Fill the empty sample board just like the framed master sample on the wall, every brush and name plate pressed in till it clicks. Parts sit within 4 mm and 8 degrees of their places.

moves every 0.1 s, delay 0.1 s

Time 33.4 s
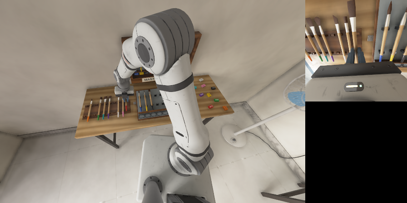C557 R455652350488599498598512515009e504528300

R556499511499500502500
R556500511499500502500
R556502511500500502500
R555503511500500502500
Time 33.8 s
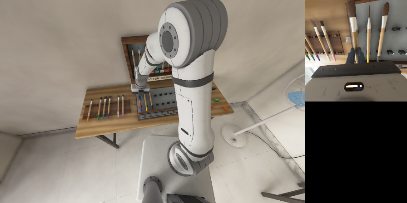C557 R481652355484599497597517516009e516525301

R554506511500500502500
R551508510
R541509508500500501500
R528508506
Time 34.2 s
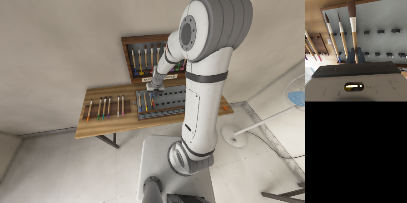C557 R499655359481598497597519516009e525525304

R515507503
R506505501
hold
hold
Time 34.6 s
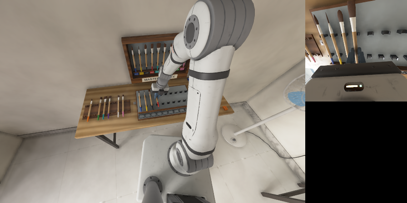C557 R503657360481598497597519516009e527526306

hold
R500505498
R500510497
R500513497
R500512498
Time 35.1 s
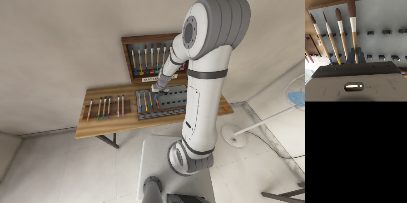C557 R503661359481598497597519516009e526527308

R500510498
R500508499
R500507499
R500507500
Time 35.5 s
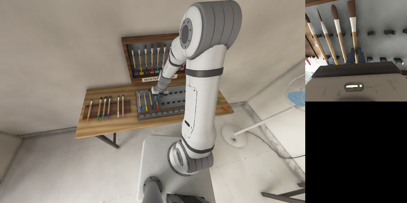C557 R503664359481598497597519516009e526528311

hold
hold
R500502500
R500498500
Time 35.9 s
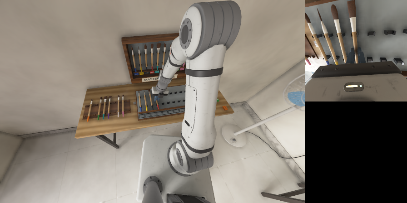C557 R503664359481598497597519516009e526528311

R500497500
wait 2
R500498500
R500499500500500500513
hold
